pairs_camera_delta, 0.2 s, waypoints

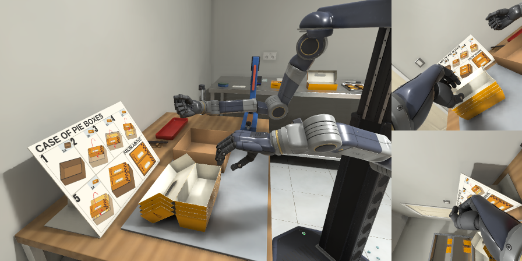R -64 -120 907, -16 -12 -98, -97 22 13, 0, tips 35 65 102, 20 42 64, 6 40 64, -10 37 59, -22 37 55. L 90 85 626, -47 73 50, 81 59 -9, 22, tips 15 -28 124, 21 -66 126, 4 -65 125, -12 -66 122, -28 -68 109. Base. Camera 514, -2 -92 -39

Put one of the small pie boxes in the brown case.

R: position x=+1 y=+0 z=+0 rotation rx=+0.1 ry=+0.0 rz=+0.0 thumb thumb_x=+0 thumb_y=+0 thumb_z=+0 index index_x=+0 index_y=+0 index_z=+0 middle middle_x=+0 middle_y=+0 middle_z=+0 ring ring_x=+0 ring_y=+0 ring_z=+0 little little_x=+0 little_y=+0 little_z=+0 | L: position x=-14 y=+9 z=+9 rotation rx=-3.1 ry=+5.6 rz=-6.4 grip=-1 thumb thumb_x=+0 thumb_y=+0 thumb_z=+0 index index_x=+0 index_y=+0 index_z=+0 middle middle_x=+0 middle_y=+0 middle_z=+0 ring ring_x=+0 ring_y=+0 ring_z=+0 little little_x=+0 little_y=+0 little_z=+0 | base forward=+0 left=+0 turn_left=+0.0
